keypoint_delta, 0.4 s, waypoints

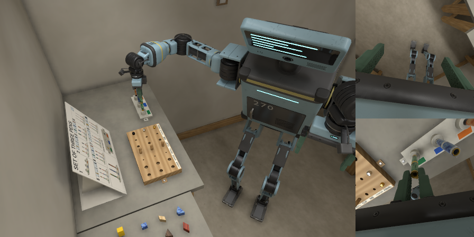R -225 834 1090, 0 100 0, -1 0 100, 15. L 395 576 444, 0 100 0, -85 0 53, 110. Base. Camera 988, -1 68 73, 100 2 0

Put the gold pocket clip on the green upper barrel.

R500500500500500485500500515 L500500500 B500500500
